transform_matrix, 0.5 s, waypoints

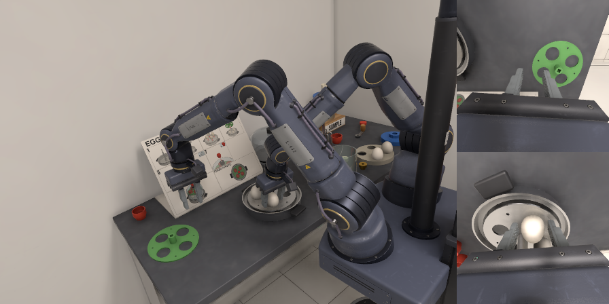R 365 162 58, 28 -5 -96, 17 98 0, 54. L 462 400 142, 0 0 -100, 15 99 0, 36. Camera -281 753 688, 74 -51 -44, -62 -77 -15
right matrix: -0.945 0.174 0.276 0.365 0.166 0.985 -0.051 0.162 -0.280 -0.002 -0.960 0.058; gripper: 0.054
left matrix: -0.988 0.155 0.000 0.462 0.155 0.988 -0.004 0.400 -0.001 -0.004 -1.000 0.142; gripper: 0.036

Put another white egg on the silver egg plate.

right matrix: -0.951 0.139 0.276 0.347 0.133 0.990 -0.042 0.144 -0.279 -0.003 -0.960 0.113; gripper: 0.060
left matrix: -0.988 0.155 0.000 0.462 0.155 0.988 -0.003 0.400 -0.001 -0.003 -1.000 0.141
